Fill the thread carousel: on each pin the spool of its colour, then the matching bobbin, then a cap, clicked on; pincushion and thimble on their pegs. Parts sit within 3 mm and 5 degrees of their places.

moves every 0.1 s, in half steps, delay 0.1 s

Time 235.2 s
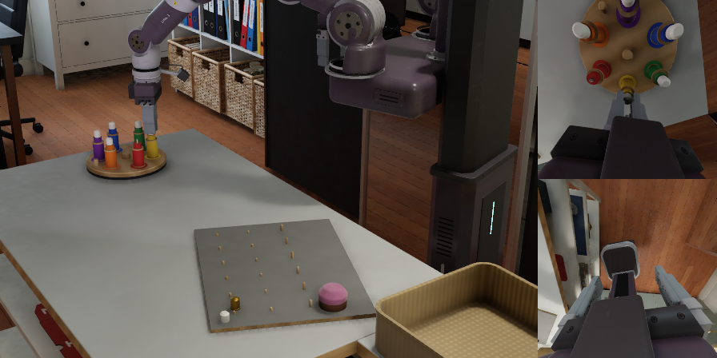C524 R549655784499600500561500579094e582539770 L432685731500600500505500600015e485587710

L501488499501500501509
L501490499500500503509
hold
hold
hold
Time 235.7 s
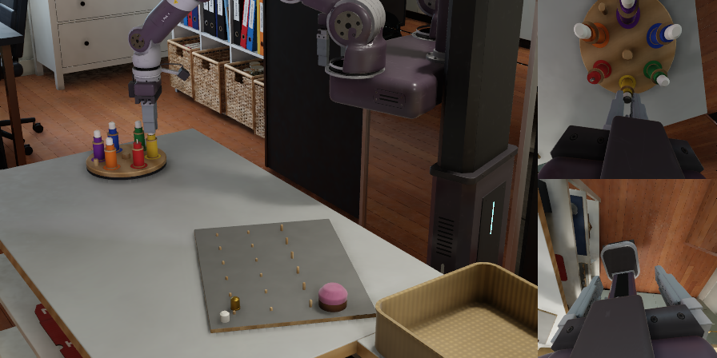C524 R549655784499600500561500579094e582539770 L432684731499600500505500600016e485586710

hold
L503494500500500500510
L503494500500500500509
hold
hold
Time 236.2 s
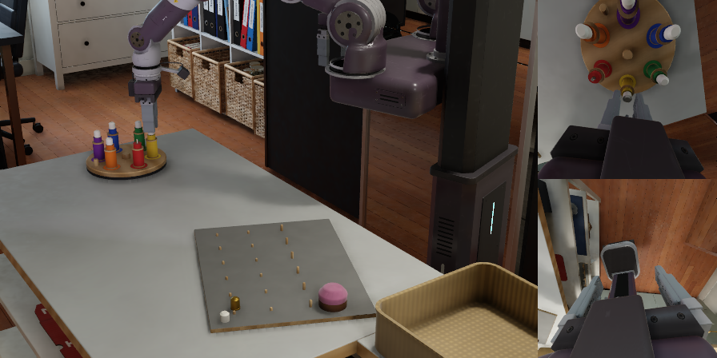C524 R549655784499600500561500579094e582539770 L433683731499600500505500600024e485586710

L503490497
L503470491500498500500
L505464466500494500500
L506474429500490500500
L505486404500488500503
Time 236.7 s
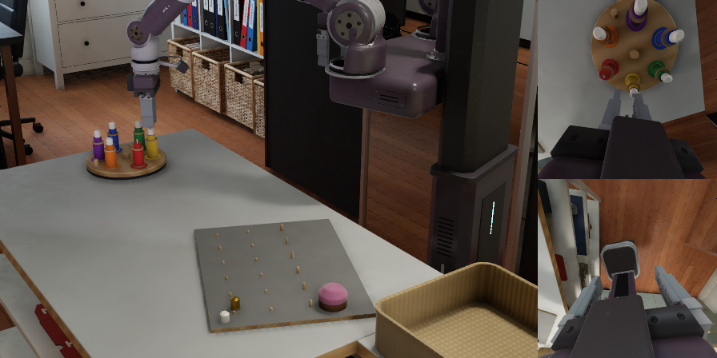C524 R549655784499600500561500579094e582539770 L433678723499600500501500600024e486580705

L505494392500488500500
L508498392499486499500
L509498394499484499500
L511498392499484499500
L514498392500484500500
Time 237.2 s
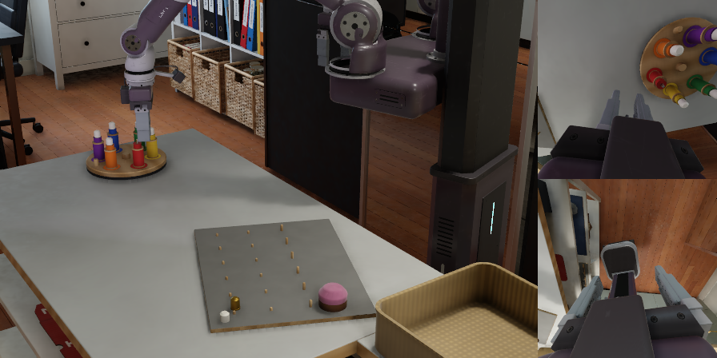C524 R549655784499600500561500579094e582539770 L434677693500600500487500599027e486574688

L516498395499486501500
L516496395497484500500
L519498395499484499500
L521498396500484500500
L524498396499484501500
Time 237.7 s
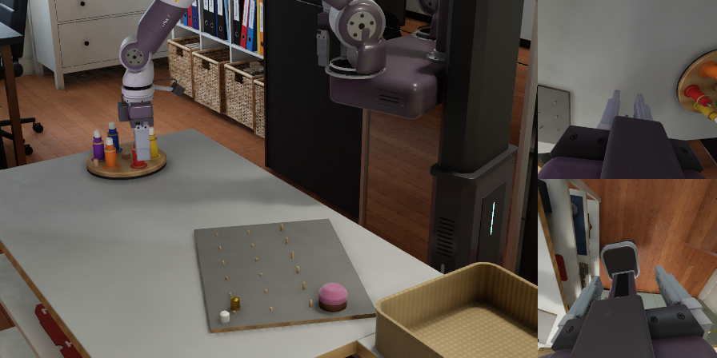C524 R549655784499600500561500579094e582539770 L439677664499600501473499596027e488572671

L526498396497484500500
L529498396499484499500
L531498397497482500500
L532498399497482503500
L534498397497484503500
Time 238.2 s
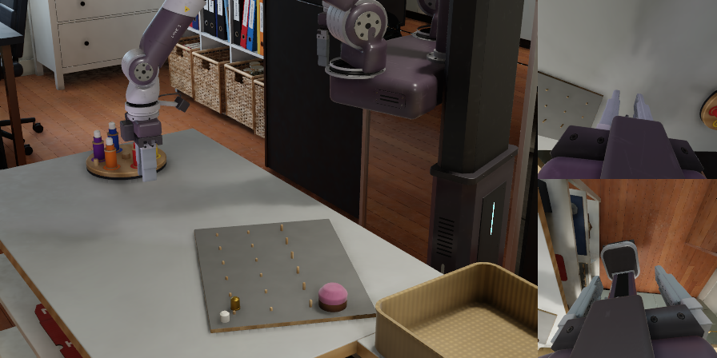C524 R549655784499600500561500579094e582539770 L446677636498600500457499590027e493572655

L536498397497484503500
L536498400496484504500
L539498400495486506500
L541498401495486506500
L542496400496486504500
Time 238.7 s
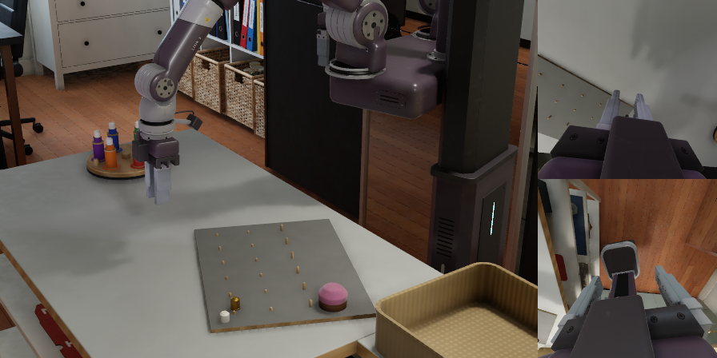C524 R549655784499600500561500579094e582539770 L456678608494600497445499583027e500574640

L544496401495486506500
L548498402493486504500
L549498404493486504500
L551498405495486506500
L552498406495488506500
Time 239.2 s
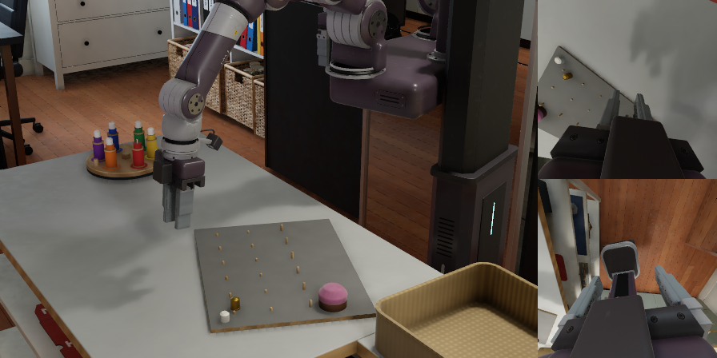C524 R549655784499600500561500579094e582539770 L469677581490599492434499575027e509578627

L555498406494488503500
L557498408494490503500
L557498410493490504500
L557500410493488504500
L549512425494490503500
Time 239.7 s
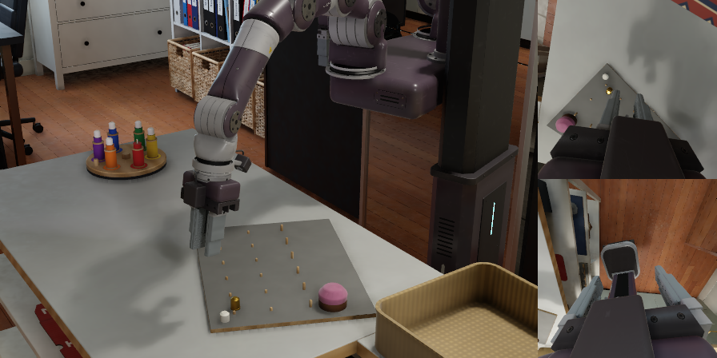C524 R549655784499600500561500579094e582539770 L484677555487598487427500568027e520586615

L535534448494494503500
L519552471
L507566490
L500564500
L499550504
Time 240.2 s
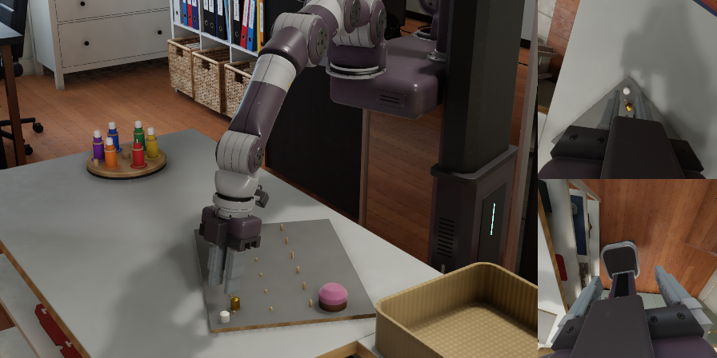C524 R549655784499600500561500579094e582539770 L490692547487598485425500566027e522601611

L499528504
L500510503
hold
hold
hold
hold
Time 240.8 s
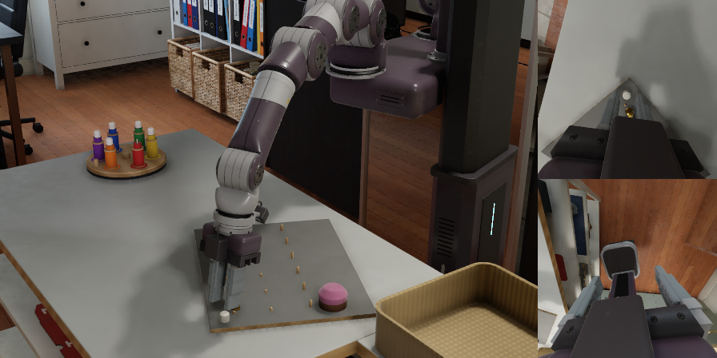C524 R549655784499600500561500579094e582539770 L490696547486598484425500566027e522605611

hold
L499496504
hold
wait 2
L503514503
L504530501
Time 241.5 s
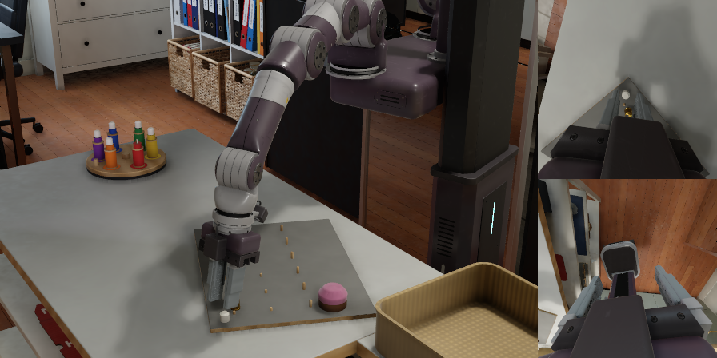C524 R549655784499600500561500579094e582539770 L489696547486598484425500566027e522606611

L504530501
L501520501
L501508501
hold
hold
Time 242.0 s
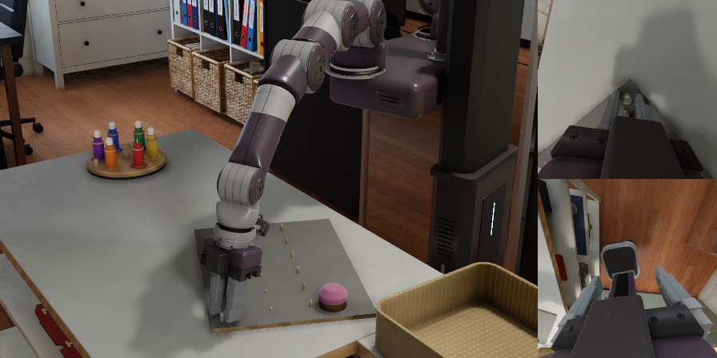C524 R549655784499600500561500579094e582539770 L490702547486598484425500566027e522610611

L500498503500500500472
hold
hold
hold
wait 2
L501478501
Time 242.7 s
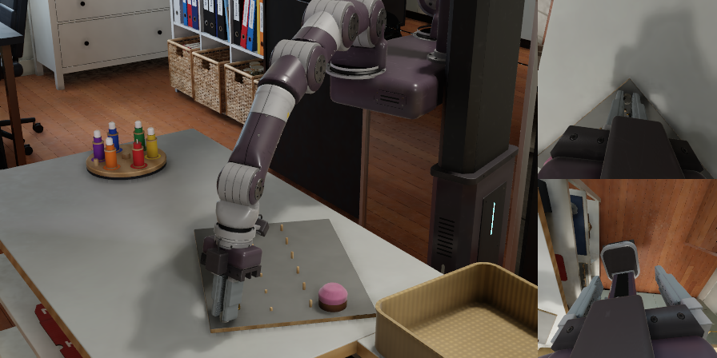C524 R549655784499600500561500579094e582539770 L490702547486598484425500566015e522611611

L501452501
L501424501
L500406506500500500500
L491406519500502500500
L479422537501504499500
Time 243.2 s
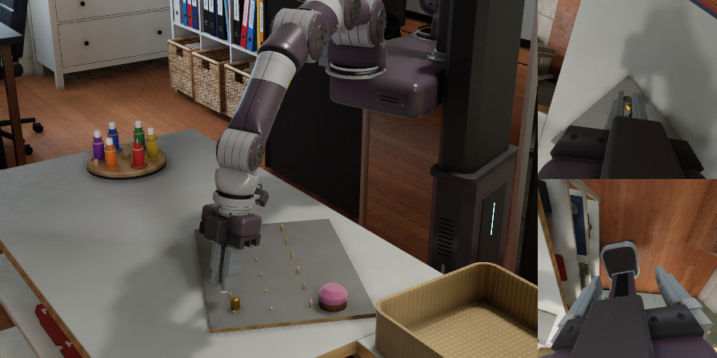C524 R549655784499600500561500579094e582539770 L489683549486598483425500566015e522592613

L462452561501508499500
L450480582501512499500
L445494594501514501500
L445498594501514501500
L446498595501514499500
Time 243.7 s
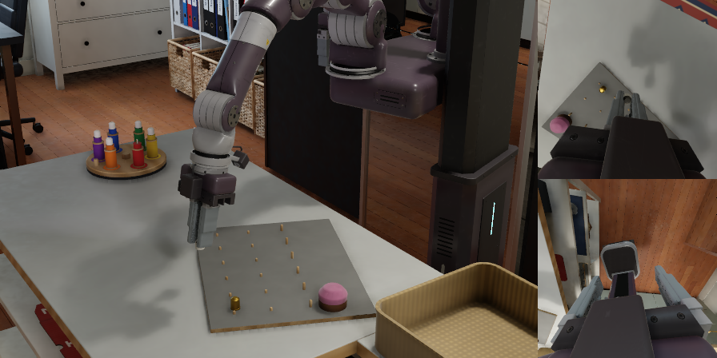C524 R549655784499600500561500579094e582539770 L476676570485598485432501574015e515577623

L448498596501514499500
L451500596500516500500
L451500596501516501500
L454498596503516500500
L455498598503518500500
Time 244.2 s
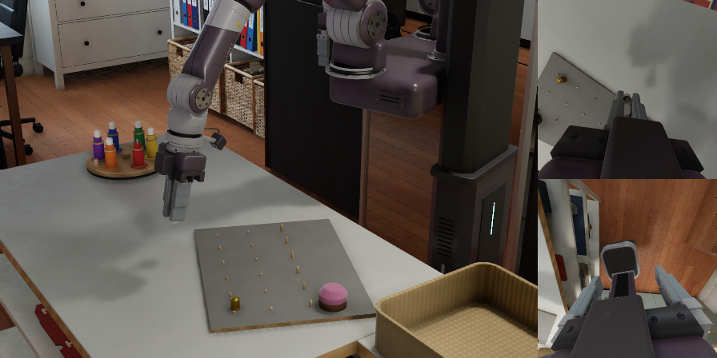C524 R549655784499600500561500579094e582539770 L462677596483598487444501583015e507571637

L456498599501518501500
L458498600501518501500
L459498602501518501500
L461498600501520501500
L464498600503520500500
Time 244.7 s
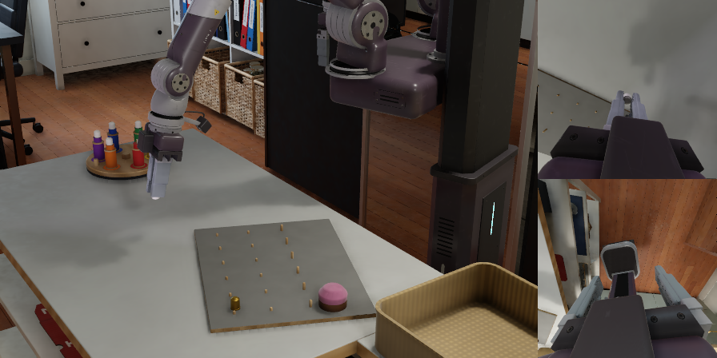C524 R549655784499600500561500579094e582539770 L450677623481598490459501591015e500568651

L464498600503520500500
L465498602500520500500
L466498603500520500500
L468498604501520501500
L469498603501520501500
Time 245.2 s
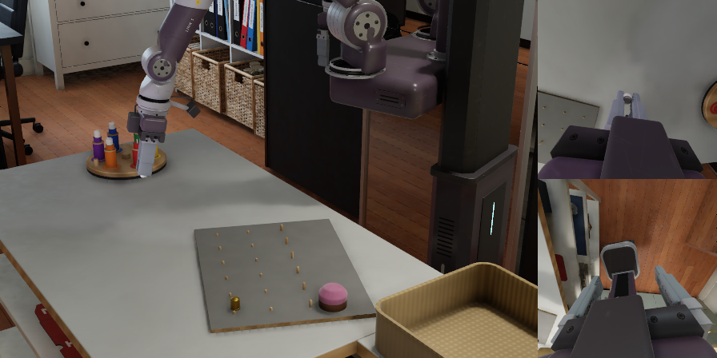C524 R549655784499600500561500579094e582539770 L440677651480598494476501597015e494567666

L472498603501518501500
L474498604501518501500
L476498607501520501500
L478498605501520501500
L478498605503518500500
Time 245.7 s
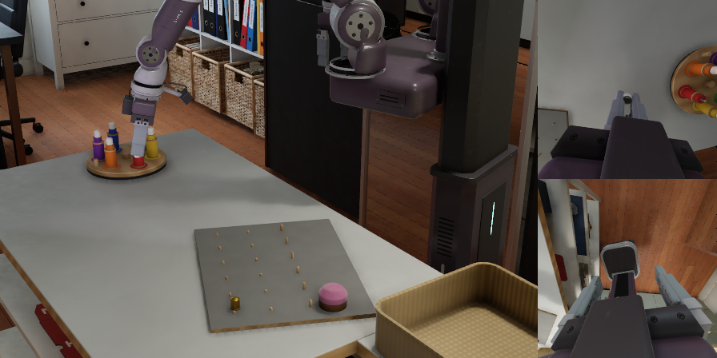C524 R549655784499600500561500579094e582539770 L432677679479598498494501600015e491569681

L481498605501518499500
L482498607501518501500
L484500605501518501500
L485502601501516501500
L489506588501514501500
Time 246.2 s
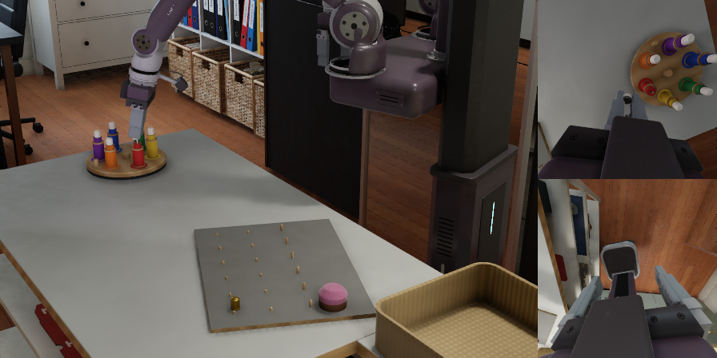C524 R549655784499600500561500579094e582539770 L427677708479598501510501599015e488573696

L493514560
L497520530500504500500
L500514508
L501502501
hold
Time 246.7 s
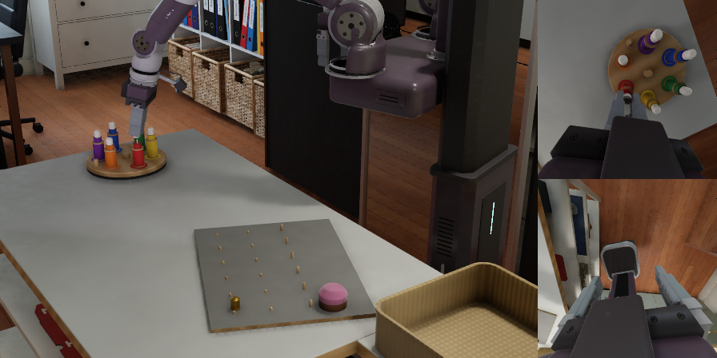C524 R549655784499600500561500579094e582539770 L426681716479598502514501599015e487578701

hold
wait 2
L501498499
L503498497
hold
hold
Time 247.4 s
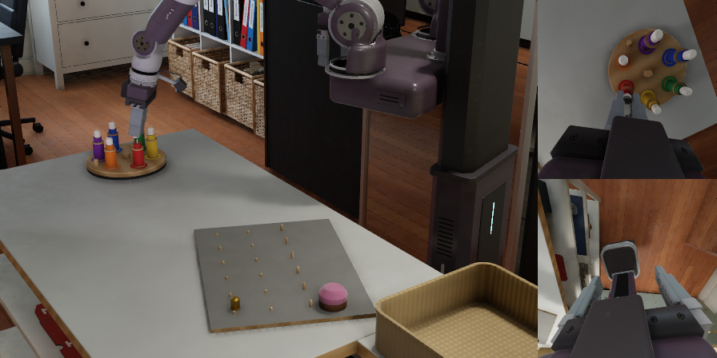C524 R549655784499600500561500579094e582539770 L426681716479598502514501599015e487578701

hold
L503500500
L504502498503500500500
L504504498
L503506500
L503506500
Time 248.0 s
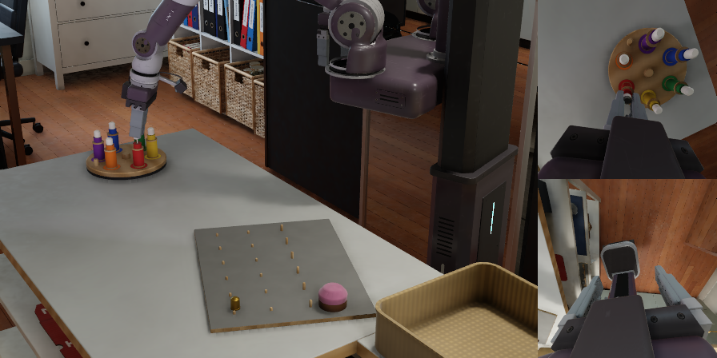C524 R549655784499600500561500579094e582539770 L426682716479598503514500599015e487579701

L503504500
L503504500
hold
hold
hold
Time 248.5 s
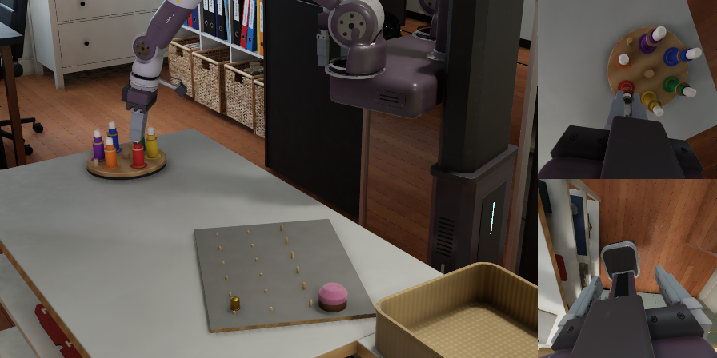C524 R549655784499600500561500579094e582539770 L426683716479598503514500599015e487579701

hold
hold
L504496498
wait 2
L504500498
L504502498499500499510
L504500498499500499507
hold
L503498500
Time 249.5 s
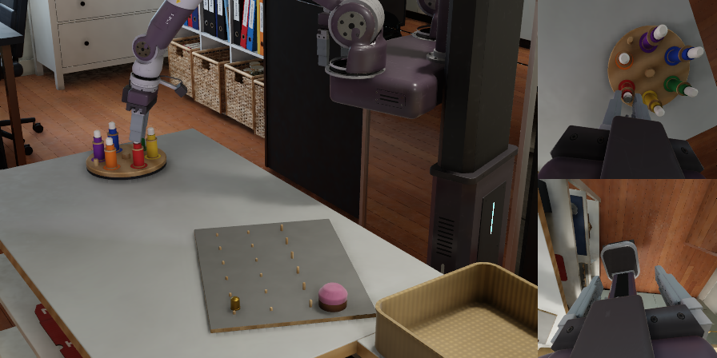C524 R549655784499600500561500579094e582539770 L426684716480598503514500599022e486580701

L501496501
L501486501
L503476500
L503478500
hold
hold
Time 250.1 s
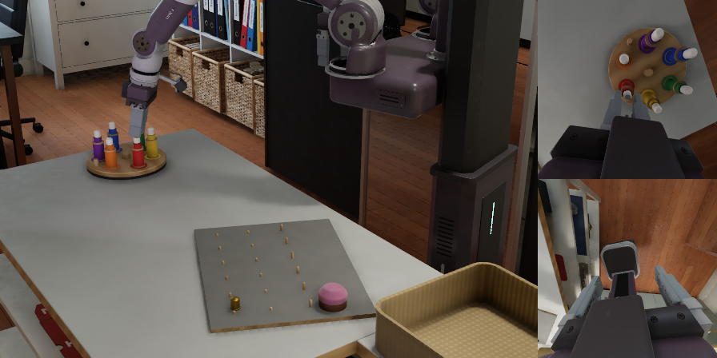C524 R549655784499600500561500579094e582539770 L426680716480598503514500599022e487577701

L503498500500500500485
hold
hold
hold
hold
L503508500
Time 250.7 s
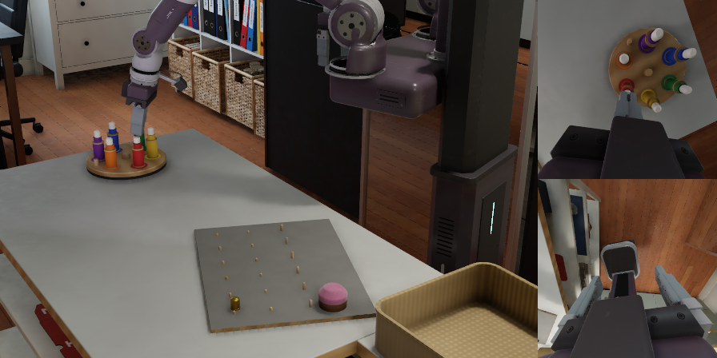C524 R549655784499600500561500579094e582539770 L426680716480598503514500599003e487577701

L503518500
L500524500
L500530500
L500532500
L500526500
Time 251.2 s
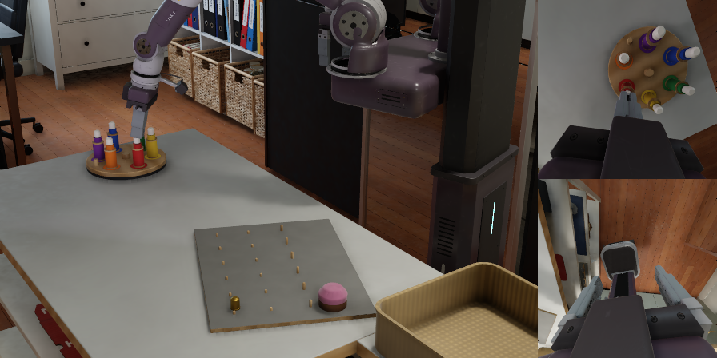C524 R550655784499600500561501579094e582539770 L427682716479598503514500599003e486580701

L500508500
L500492500
L500486500500500500500
L501486501500500503518
hold
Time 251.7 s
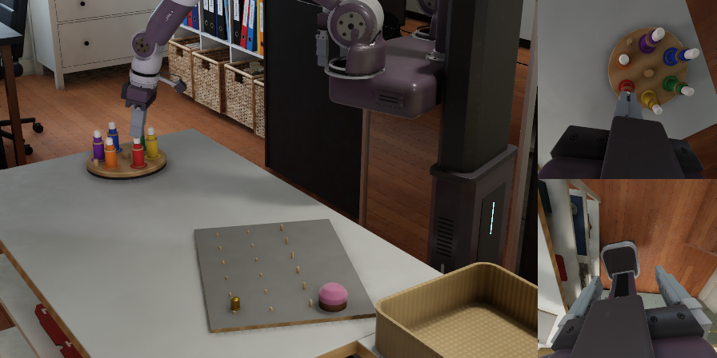C524 R549655784500600500561500579094e582539770 L426681716480598503514500599003e487578701

hold
hold
L501500499
L501510499
L503518500
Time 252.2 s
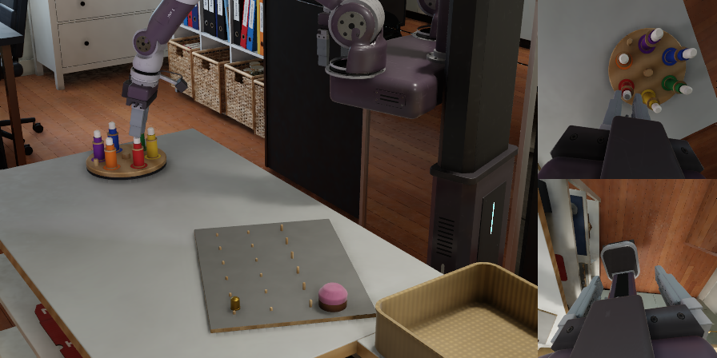C524 R549655784499600500561500579094e582539770 L426681716479598503514500599021e487578701

L503514500
L503506500
hold
hold
hold
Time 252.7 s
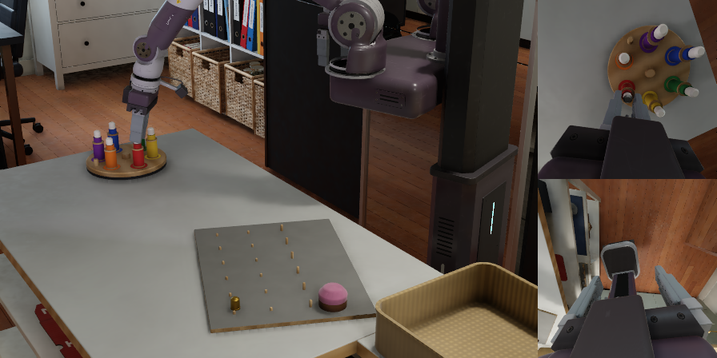C524 R549655784499600500561500579094e582539770 L426684716479598503514500599021e487580701

L503498500500500500497
L503498500500500500496
hold
L501496501500500500497
hold
L501498499
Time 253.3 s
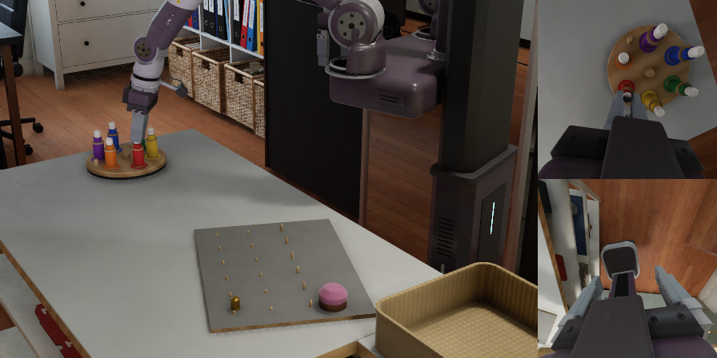C524 R549655784499600500561500579094e582539770 L426684716479598503514500599015e486580701

L501496499
L501492499
L501490499
L501488499500500500496
L501488499500500500509
hold
L501492499500500503509
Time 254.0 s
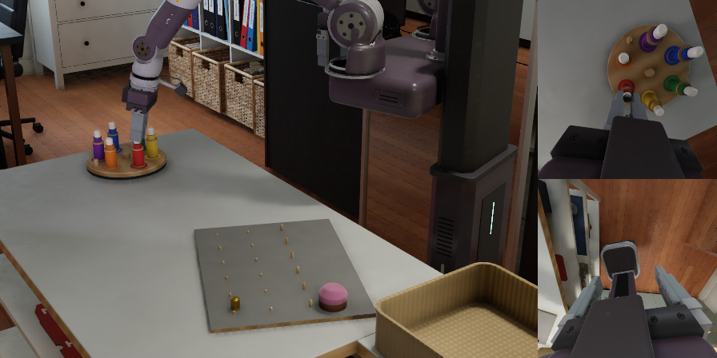C524 R549655784499600500561500579094e582539770 L426683716480598503514500599016e487579701

hold
L503498500500500500497
hold
L501500499500500500497
hold
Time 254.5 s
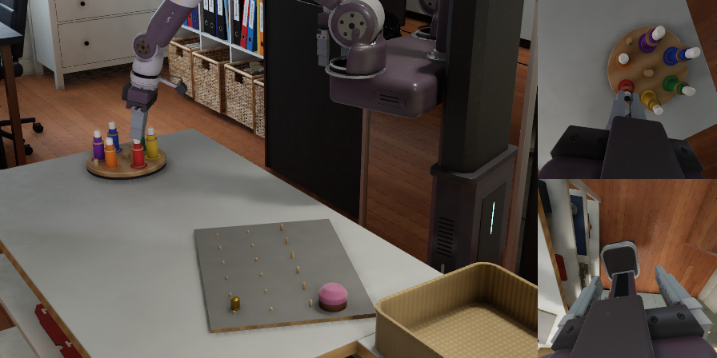C524 R549655784499600500561500579094e582539770 L426682716479598503514500599011e487579701

hold
hold
L501498499
L501498499500500500496
hold
L501500501500500500497
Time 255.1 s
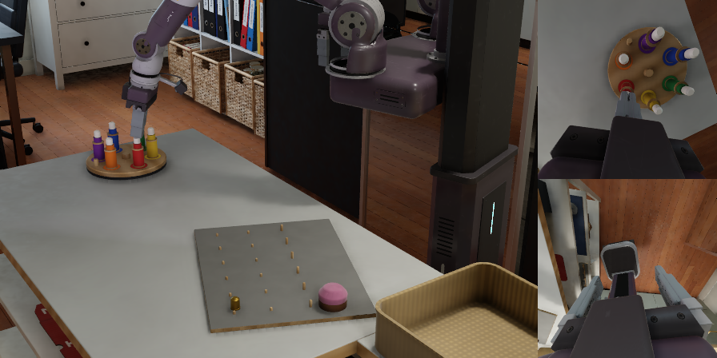C524 R549655784499600500561500579094e582539770 L426682716479598503514500599001e487579701

hold
L503500500500500500524
hold
hold
L500498500
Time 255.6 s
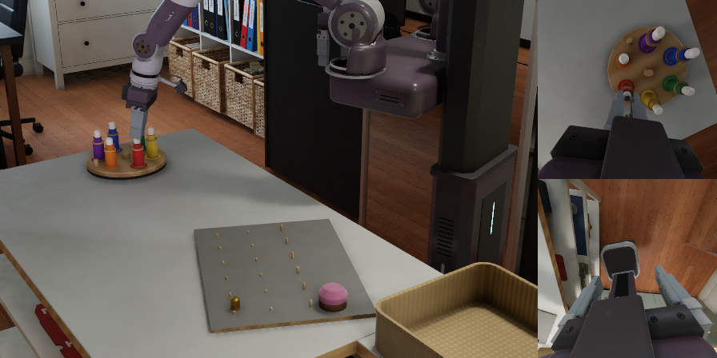C524 R549655784499600500561500579094e582539770 L426682716480598503514500599024e487579701

L501492496
L504478487500498500500
L506470464500494500540
L509478429500490497540
L511488403500486494524
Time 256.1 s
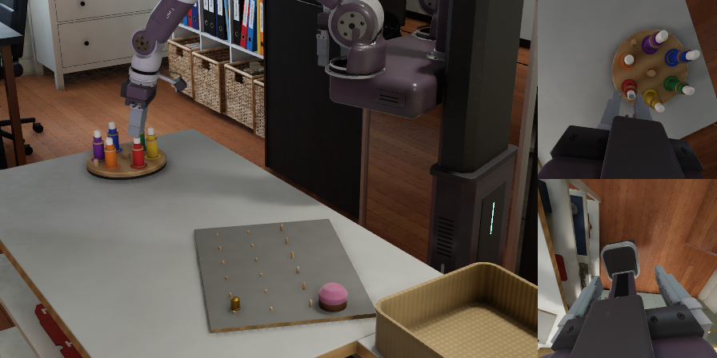C524 R549655784499600500561500579094e582539770 L427678710480598503511499599057e488574696

L511494395498482493500
L514498392498482493500
L516498392498482493500
L519498395498482496500
L524498393500482494500
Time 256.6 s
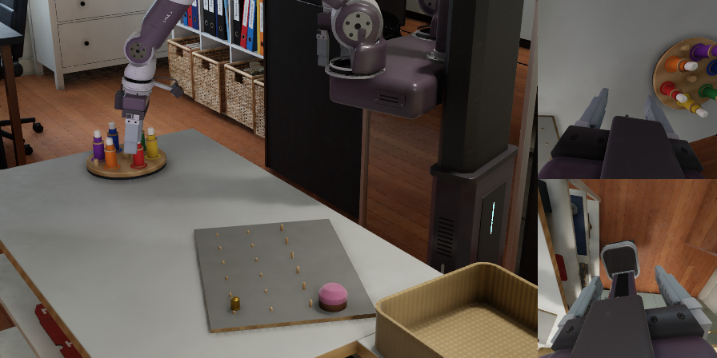C524 R549655784499600500561500579094e582539770 L430678681486599500495499600065e488572680

L529498396498482493500
L532498396498482493500
L536498397500482494500
L539498400500482494500
L543498398500482492500
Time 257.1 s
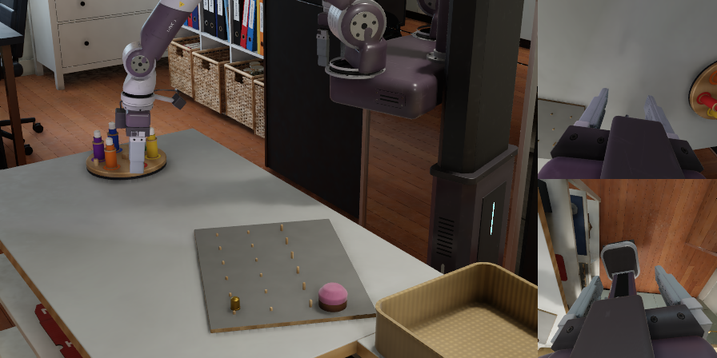C524 R549655784499600500561500579094e582539770 L438678652491600499478499598065e491571663

L546498401500482492500
L551498405500482494500
L555498406500482494500
L561498409500480494500
L564498412501480496500
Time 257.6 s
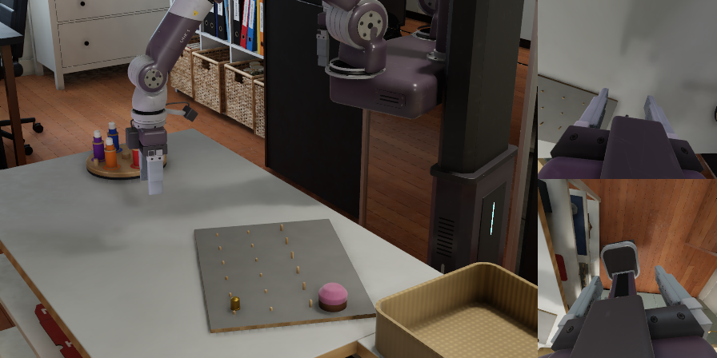C524 R549655784499600500561500579094e582539770 L451678625497600499462500592065e497572648

L567498414500482497500
L571498416500482497500
L572498420499480499500
L575498423499480499500
L581498425499482499500
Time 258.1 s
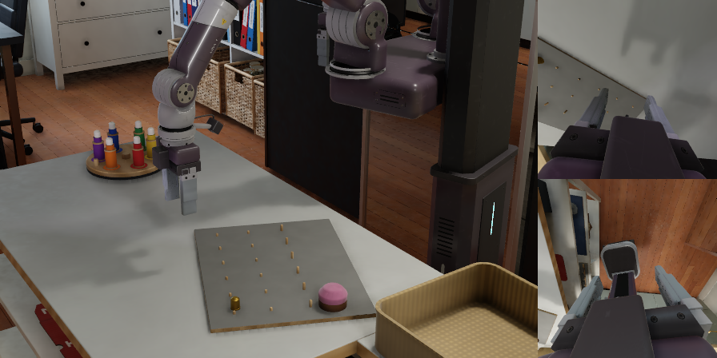C524 R549655784499600500561500579094e582539770 L470678602499600500445500584065e507572635

L584498428499482499500
L586498432499480499500
L586498435499480499500
L589498438499480499500
L593500442500480500500
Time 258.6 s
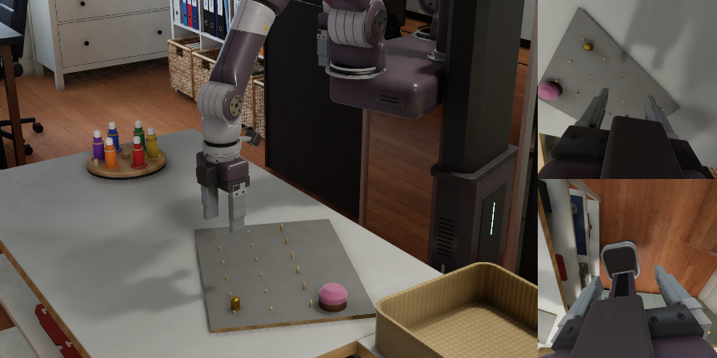C524 R549655784499600500561500579094e582539770 L493678583499600500431500572065e520572624

L593500445500480500500
L595498446499482499500
L596498450499482499500
L598498454499480499500
L596500456499480499500
